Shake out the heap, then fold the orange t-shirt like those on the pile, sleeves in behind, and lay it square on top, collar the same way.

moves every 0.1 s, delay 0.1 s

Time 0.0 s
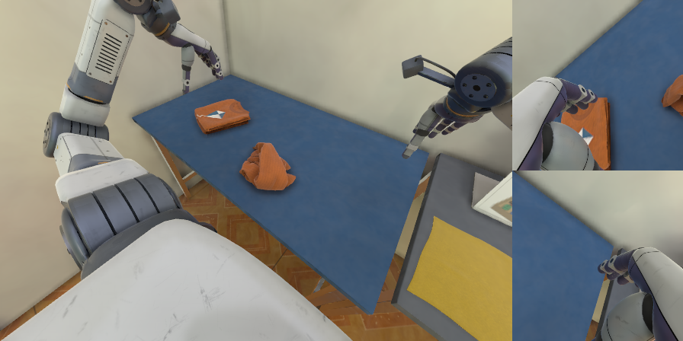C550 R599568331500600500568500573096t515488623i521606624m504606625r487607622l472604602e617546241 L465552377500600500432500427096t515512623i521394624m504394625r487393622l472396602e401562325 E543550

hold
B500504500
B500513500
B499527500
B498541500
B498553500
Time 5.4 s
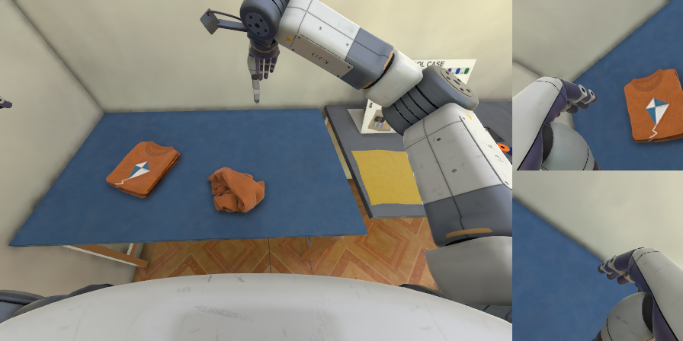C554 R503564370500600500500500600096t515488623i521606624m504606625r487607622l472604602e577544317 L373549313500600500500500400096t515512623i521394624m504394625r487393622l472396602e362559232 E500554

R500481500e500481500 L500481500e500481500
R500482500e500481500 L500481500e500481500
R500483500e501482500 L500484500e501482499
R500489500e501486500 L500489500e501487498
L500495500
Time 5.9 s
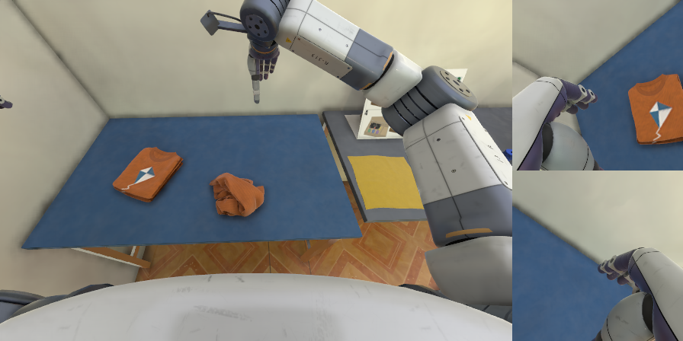C554 R503565370500600500500500600096t515488623i521606624m504606625r487607622l472604602e577545317 L373549313500600500500500400096t515512623i521394624m504394625r487393622l472396602e362560232 E500554

R500500500
hold
hold
hold
hold
R500500499
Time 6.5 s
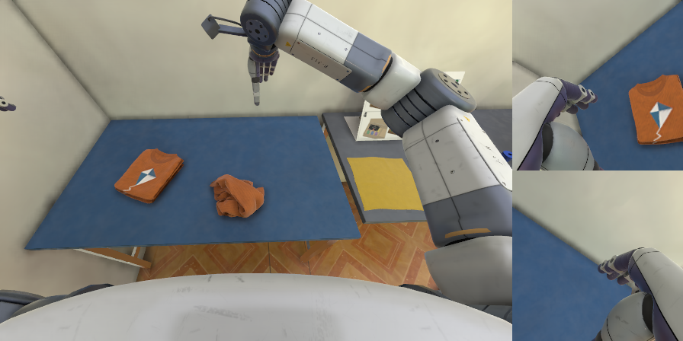C554 R503566370500600500500500600096t515488623i521606624m504606625r487607622l472604602e577544317 L373550313500600500500500400096t515512623i521394624m504394625r487393622l472396602e362560232 E500554

R498502499499500503500
R495505497497499506500
R492508494495499511500e509506498
R489509490493499515500e512507497
R487510487490500520500e514513496
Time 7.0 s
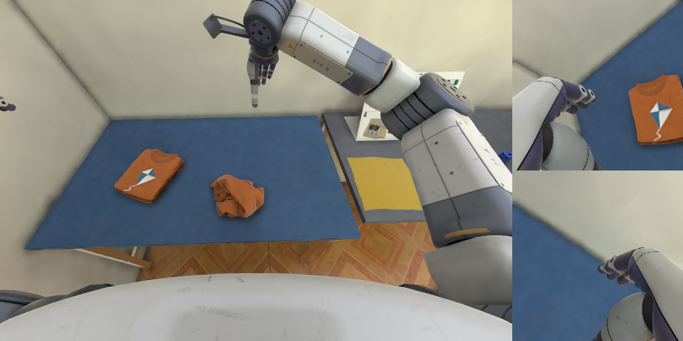C554 R501568369492600497499503600096t515488623i521606624m504606625r487607622l472604602e578546317 L373550313500600500500500400096t515512623i521394624m504394625r487393622l472396602e362560232 E500554

R484509484488500524500e516516495
R482506481485501528500e519518493
R481502477482503532500e522520491
R481494474478505536500e523523489
R483485473475507539500e525522487
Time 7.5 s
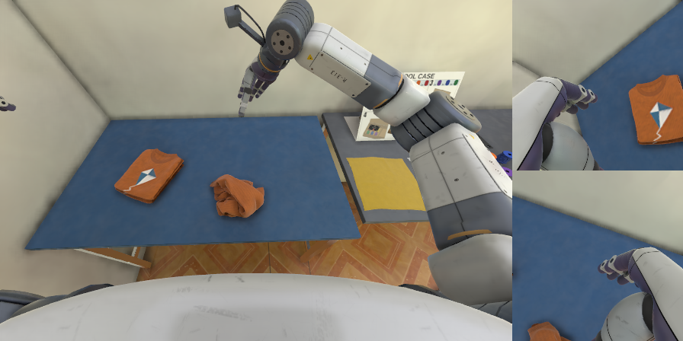C554 R491571359453585476495524597096t515488623i521606624m504606625r487607622l472604602e587554314 L373550313500600500500500400096t515512623i521394624m504394625r487393622l472396602e362560232 E500554

R487474473471509541500e526522485
R493465475466511543500e526523483
R500456480461513544500e526522481
R509449486455514545500e527520479
R519445492451513545500e526518478
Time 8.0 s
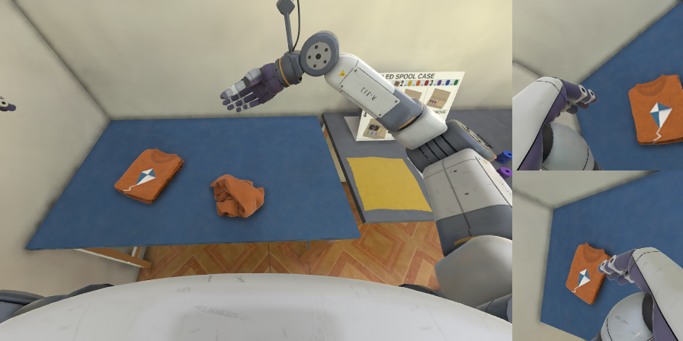C554 R484555347409517462479561576096t515488623i521606624m504606625r487607622l472604602e599565306 L373551313500600500500500400096t515512623i521394624m504394625r487393622l472396602e362560232 E500554

R529445500447512544500e525518477
R539448508444511544500e525516475
R548454516441509545500e524515474
R555464521439507545500e525513472
R558477524439505544500
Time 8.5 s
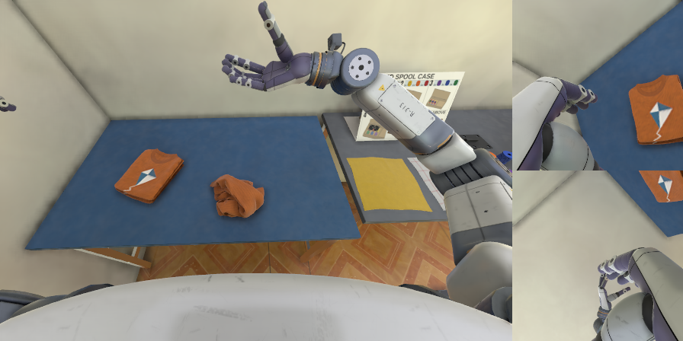C554 R499526349427432509434573517096t515488623i521606624m504606625r487607622l472604602e612572295 L373551313500600500500500400096t515512623i521394624m504394625r487393622l472396602e362560232 E500554

R560490526440504543500
R559503525441503543500
R557515523442503543500
R552525518444503542500
R547534512446503540500
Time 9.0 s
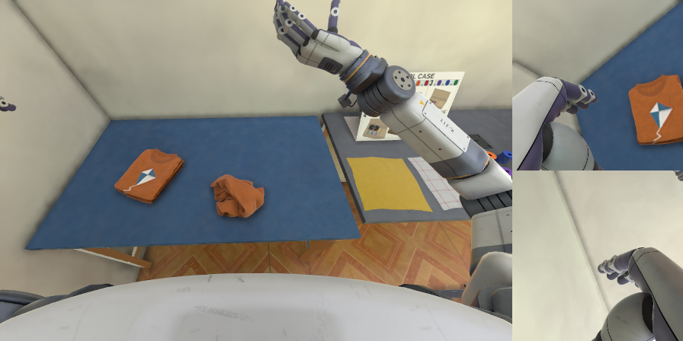C554 R530523364481448583402502479096t515488623i521606624m504606625r487607622l472604602e623576281 L373551313500600500500500400096t515512623i521394624m504394625r487393622l472396602e362560232 E500554

R540540505448504538500
R534544499451505536500
R528545493454507534500
R523545487457508531500
R518543483461508527500
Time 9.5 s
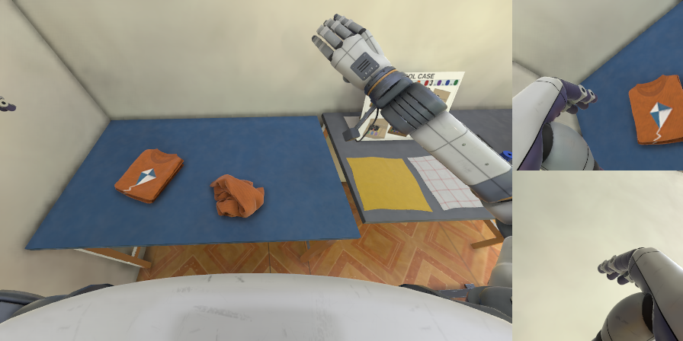C554 R550546367498527596424437516096t515488623i521606624m504606625r487607622l472604602e631575268 L373550313500600500500500400096t515512623i521394624m504394625r487393622l472396602e362560232 E500554

R515540480465508523500
R511536479468508520500
R509531479472508517500
R507527480476508514500
R505522482480507510500
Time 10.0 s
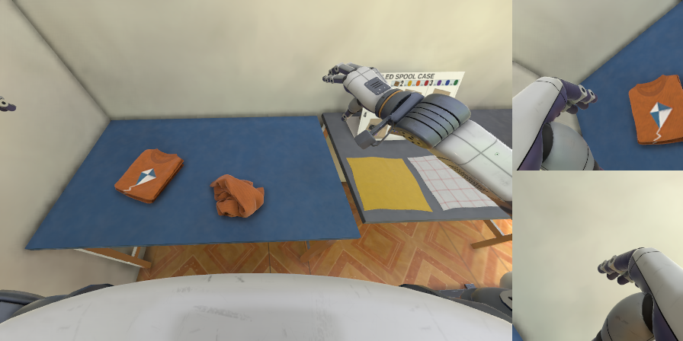C554 R557567356488574566456436563096t515488623i521606624m504606625r487607622l472604602e635572259 L373550313500600500500500400096t515512623i521394624m504394625r487393622l472396602e362560232 E500554

R504517484484506508500
R503511488489504505500
R502507493493502503500
R500503497
hold
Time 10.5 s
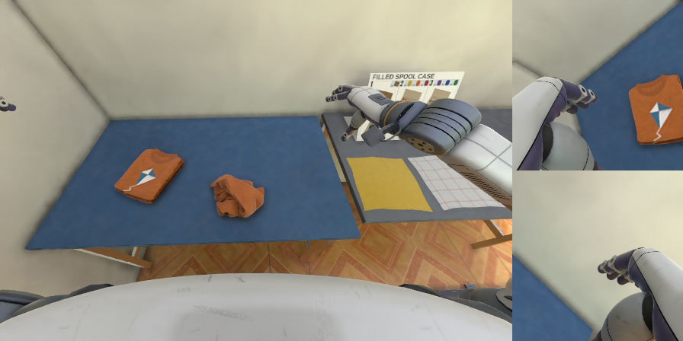C554 R559575348483586548470449581096t515488623i521606624m504606625r487607622l472604602e637569256 L373551313500600500500500400096t515512623i521394624m504394625r487393622l472396602e362560232 E500554

hold
hold
L500501501
L500503502499499500500
L501507503499498499500
L501510504499497498500e501505502
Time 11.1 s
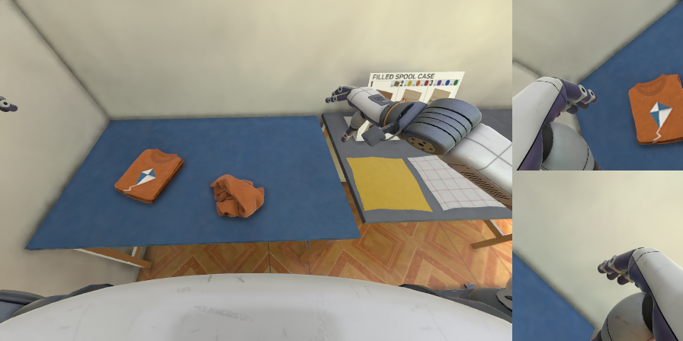C554 R559575348483587547470450581096t515488623i521606624m504606625r487607622l472604602e637569256 L373551313500600499501499400096t515512623i521394624m504394625r487393622l472396602e362560232 E500554

L502513506498496498500e501508503
L502516507498495498500e501506503
L503519509497495498500e501506503
L504522510497494497500e502509505
L506523511497494497500e502509506
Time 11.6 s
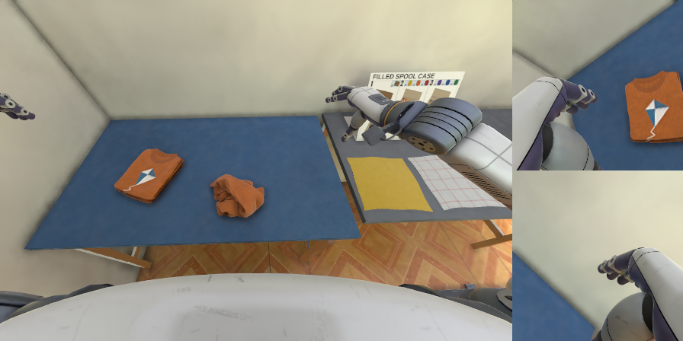C554 R559575348483587547470450581096t515488623i521606624m504606625r487607622l472604602e637569256 L375559317504600496508496400096t515512623i521394624m504394625r487393622l472396602e362562233 E500554

L508527512496493497500e503512508
L510529513496493497500e503512508
L512530515496493497500e503512509
L515533515496494498500e504513511
L518533516496494498500e504513512
